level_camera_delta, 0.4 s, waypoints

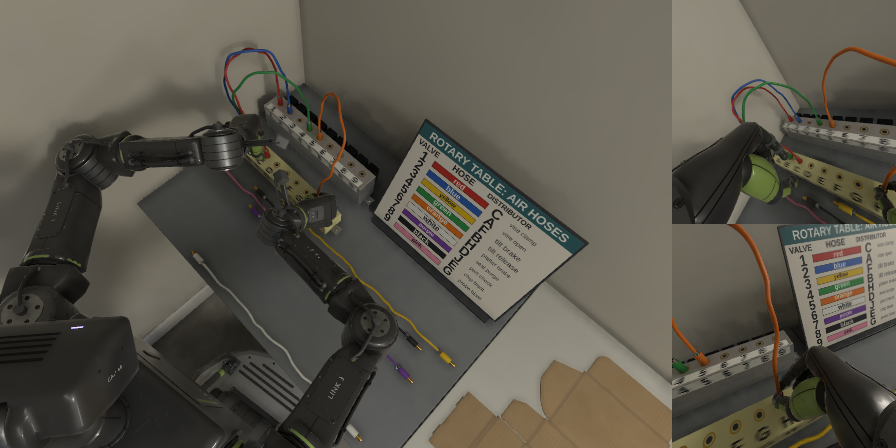R -32 950 513, -9 74 66, 99 5 9, 0, tips 15 36 124, 17 55 126, 6 44 74, -10 40 66, -21 39 59. L -158 808 559, 13 98 11, 5 11 -99, 13, tips 15 -27 124, 15 -67 125, 6 -43 74, -10 -40 66, -22 -39 59. Base. Camera 1034, 1 91 42, 100 -1 0

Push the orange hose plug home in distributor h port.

R498509499500500500501t504532486i506470485m500500495r500500495l501501496 L500500500500500500501t500500500i500500500m500500500r500500500l501500499 B500500500
